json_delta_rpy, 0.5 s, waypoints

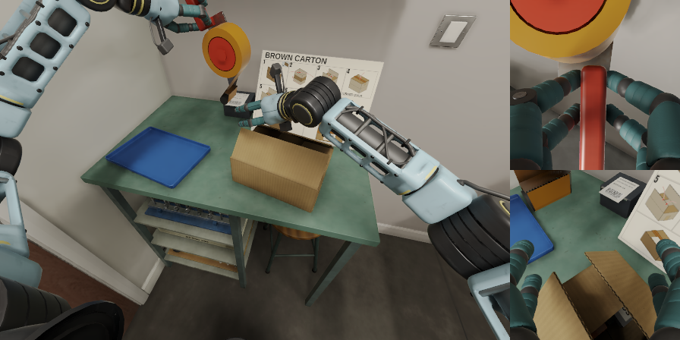R 625 171 216, 59 62 -51, 72 -69 0, 109, tips 19 -62 131, 19 63 131, -19 62 131, -19 -63 131. L 645 330 418, 90 -30 -31, 15 89 -42, 15, tips 18 14 130, 19 -17 131, -19 -17 131, -19 14 130. Base. Head 18 46. Camera 132 28 512, 66 22 -72, 31 -95 0

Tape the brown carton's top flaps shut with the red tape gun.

{"right": {"position": {"x": -0.2, "y": -0.7, "z": -41.6}, "rotation": {"roll": 1.4, "pitch": -1.3, "yaw": -1.8}, "grip": 0.89, "thumb": {"thumb_x": 0.0, "thumb_y": 5.1, "thumb_z": 0.5}, "index": {"index_x": 0.0, "index_y": -4.4, "index_z": -0.3}, "middle": {"middle_x": 0.0, "middle_y": -4.4, "middle_z": -0.3}, "ring": {"ring_x": 0.0, "ring_y": 4.9, "ring_z": -0.3}}, "left": {"position": {"x": -0.5, "y": -0.2, "z": 1.0}, "rotation": {"roll": -0.4, "pitch": 0.0, "yaw": 0.0}, "grip": 0.00, "thumb": {"thumb_x": 0.0, "thumb_y": -29.1, "thumb_z": -17.0}, "index": {"index_x": 0.0, "index_y": 44.6, "index_z": -35.8}, "middle": {"middle_x": 0.0, "middle_y": 44.6, "middle_z": -34.8}, "ring": {"ring_x": 0.0, "ring_y": -42.7, "ring_z": -33.5}}, "base": {"forward": 0.2, "left": 0.2, "turn_left": 0.0}}
